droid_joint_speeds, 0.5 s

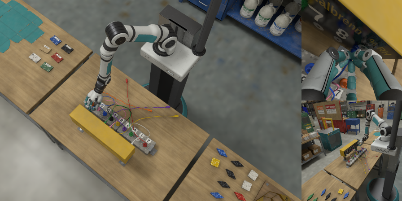R joints 27 53 117 -33 -34 115, 598 -186 166, 68 0 -73, -21 -96 -20, 10, tips 0 -12 145, 9 -3 144, 5 10 145, -10 12 147, -15 -5 146. Torso joints 935. Base. Camera 1022 525 1965, -37 -22 -90, -61 79 6

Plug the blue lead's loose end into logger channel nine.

[0.00, -0.02, 0.01, -0.01, 0.01, 0.01, 1.00, 0.000, -0.004, 0.001, 0.005, -0.002, 0.002, 0.004, 0.005, 0.003, -0.002, 0.004, 0.002, -0.006, -0.003, 0.003, 0.000, 0.000, 0.000, 0.000]
